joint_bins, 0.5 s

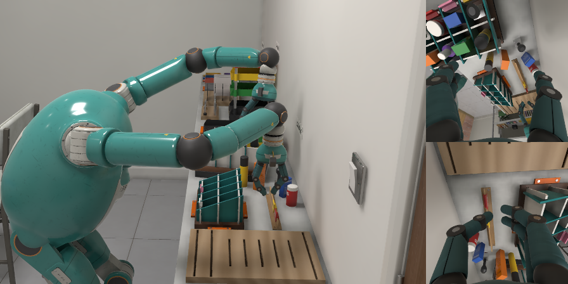R joints 115 54 -68 75 95 -99 -133, 603 -164 101, -2 0 -100, -100 -1 2, 13, tips 0 -16 145, 12 14 146, -12 15 147. L joints 138 57 -95 64 -56 95 6, 599 166 202, -8 -15 -98, 86 -51 1, 126, tips 0 75 145, 12 -74 147, -12 -74 146. Torso joints 371. Base. Camera 437 -1618 754, 0 94 -33, 100 1 2

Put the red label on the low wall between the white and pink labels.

118 117 125 108 118 140 115 27 128 128 128 128 128 128 128 128 128 128 128 128 128 128 128 128 255 128 128 128 128 128 128 128 128 128 128 128 128 128
